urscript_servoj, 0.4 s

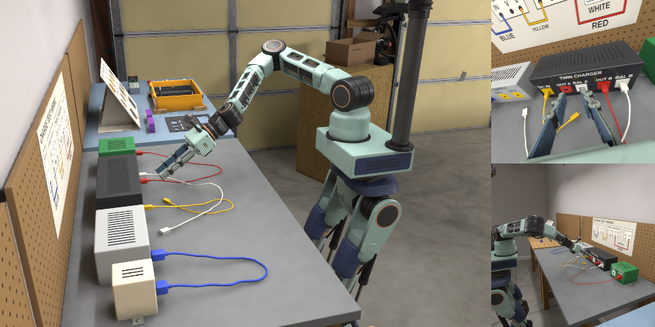R joints 68 76 70 122 -155 37 -92, 649 -50 969, 83 14 -55, 17 -99 0, 34. Torso joints 416. Base. Camera 765 1316 1590, -25 -88 -40, -96 27 0
servoj([1.1905, 1.3264, 1.2143, 2.1280, -2.7085, 0.6420, -1.6131])
rq_move(192)
set_torso([0.416])
set_base([0.000, 0.000, 0.0000])

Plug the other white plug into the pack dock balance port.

servoj([1.0575, 1.3704, 1.2299, 2.1769, -2.7276, 0.7260, -1.6178])
rq_move(193)
